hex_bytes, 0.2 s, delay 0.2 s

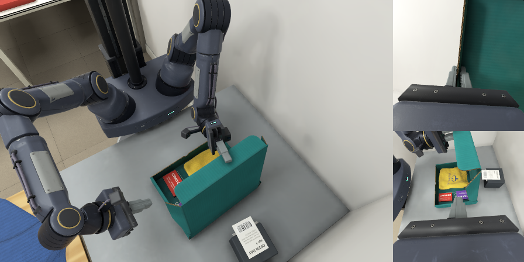R -134 681 174, 59 71 39, 55 0 -84, 0. L 93 666 297, 30 -23 -93, 12 97 -20, 9. Base. Camera 985, 0 86 51, 100 0 0

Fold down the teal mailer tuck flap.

800800800800800800F7B8027E67FD7418027E6CB5800800800
